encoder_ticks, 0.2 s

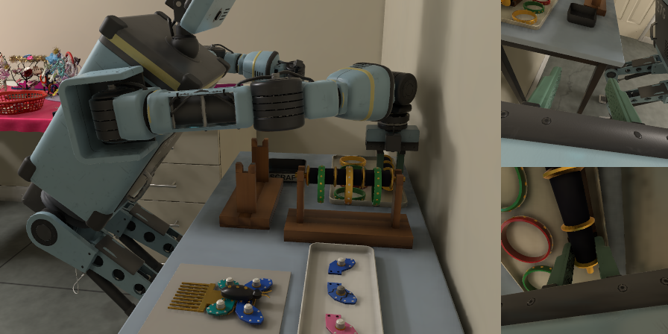R joints 134 11 -97 58 -82 88 138, 658 -80 32, 1 0 -100, 100 -1 1, 29. L joints 110 97 -80 107 -21 78 -94, 388 371 95, 0 -93 -38, -100 0 0, 62. Torso joints 232. Base. Camera 530 -1178 431, -16 93 -33, 99 17 -2
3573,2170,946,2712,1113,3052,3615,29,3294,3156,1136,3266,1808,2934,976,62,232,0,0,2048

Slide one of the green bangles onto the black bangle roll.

3575,2170,947,2711,1115,3055,3614,18,3294,3154,1139,3272,1804,2925,985,62,232,0,0,2048
